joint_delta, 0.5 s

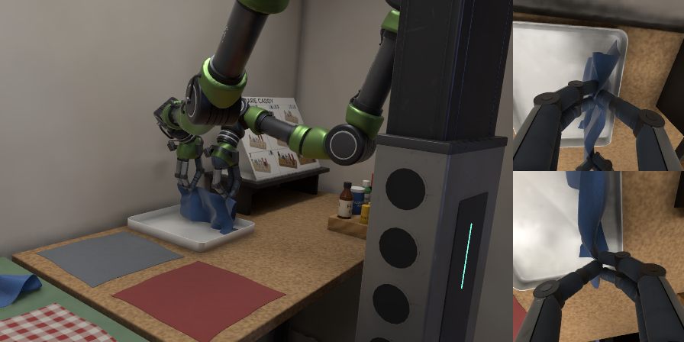R joints -11 11 92 34 -100 101, 520 -91 911, 1 -11 -99, 14 -98 11, 0, tips 0 -4 141, 12 8 144, -12 8 144. L joints -20 38 49 42 -69 109, 660 -71 912, 1 -8 -100, 14 -99 8, 0, tips 0 6 143, 12 -7 145, -12 -9 145. Torso joints 715. Base. Camera -419 752 1226, 69 -70 -19, -71 -71 6

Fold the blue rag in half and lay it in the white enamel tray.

R428503453423559531500t500511494i500489495m500489495 L549461497599509403500t500485492i500513494m500512495 B500500500
